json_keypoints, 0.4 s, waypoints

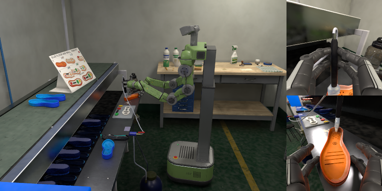R 606 -96 31, 36 86 -35, 92 -39 0, 102, tips 18 -57 146, 18 61 147, -18 48 147, -18 -45 147. L 680 22 182, 82 -56 -11, -56 -83 5, 9, tips 19 12 145, 18 -13 145, -18 -13 145, -18 14 146. Base. Camera -47 2258 869, 22 -92 -33, -97 -23 -1
{"right": {"points": [562.7, -199.5, 72.5, 549.9, -72.0, 30.9, 662.6, -119.3, 30.9], "thumb": [18.4, -56.9, 146.3], "index": [18.4, 61.4, 146.7], "middle": [-18.4, 48.0, 146.6], "ring": [-18.4, -44.9, 146.6]}, "left": {"points": [581.6, 89.1, 194.9, 671.7, 9.4, 182.8, 688.1, 33.6, 181.4], "thumb": [18.5, 12.4, 145.3], "index": [18.4, -12.9, 145.4], "middle": [-18.4, -13.3, 145.4], "ring": [-18.4, 14.0, 145.6]}, "base": [0.0, 0.0, 0.000]}

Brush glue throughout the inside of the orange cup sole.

{"right": {"points": [562.6, -199.2, 72.7, 549.7, -71.7, 31.0, 662.7, -119.1, 31.1], "thumb": [18.4, -57.1, 146.3], "index": [18.4, 61.5, 146.6], "middle": [-18.4, 45.7, 146.7], "ring": [-18.4, -43.0, 146.6]}, "left": {"points": [559.3, 90.4, 195.5, 647.9, 9.9, 182.9, 659.7, 25.8, 180.3], "thumb": [18.4, -10.0, 133.3], "index": [18.4, 21.4, 125.1], "middle": [-18.4, 18.8, 126.9], "ring": [-18.4, -18.7, 126.8]}}
